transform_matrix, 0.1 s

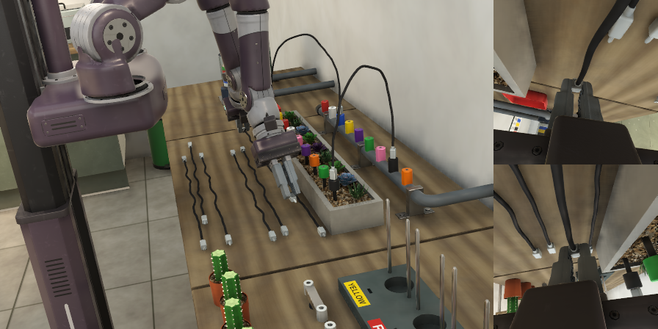R 371 -180 58, 12 -59 -80, 99 12 6, 11. L 357 318 53, 3 61 -79, -100 -3 -6, 11. Base. Camera 133 -1293 589, 13 92 -37, 98 -18 -12
right matrix: -0.063 0.991 0.116 0.371 0.798 0.120 -0.591 -0.180 -0.600 0.055 -0.798 0.058; gripper: 0.011
left matrix: 0.063 -0.998 0.031 0.357 -0.794 -0.031 0.607 0.318 -0.605 -0.063 -0.794 0.053; gripper: 0.011
base: 0.000 0.000 0.000

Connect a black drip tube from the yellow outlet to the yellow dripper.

right matrix: -0.012 0.988 0.155 0.377 0.877 0.085 -0.473 -0.176 -0.480 0.130 -0.867 0.085; gripper: 0.000
left matrix: 0.116 -0.990 0.077 0.355 -0.866 -0.063 0.496 0.326 -0.486 -0.124 -0.865 0.076; gripper: 0.000
